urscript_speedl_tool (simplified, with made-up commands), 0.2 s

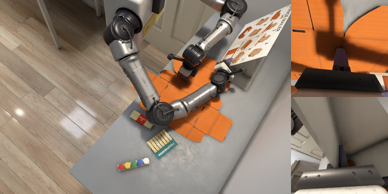R 482 955 723, 50 13 85, 69 53 -49, 3. L 259 999 653, 0 100 0, 64 0 77, 0. Base. Camera 1893, 5 88 47, 100 -6 0

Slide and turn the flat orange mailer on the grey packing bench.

right: speedl(in_tool([0.000, 0.000, 0.000, 0.00, 0.00, 0.00]), a=5)
right: rq_move(255)
left: speedl(in_tool([-0.014, -0.197, 0.002, 0.00, 0.00, 0.00]), a=5)
left: rq_move(255)
set_base([0.000, 0.000, 0.00])
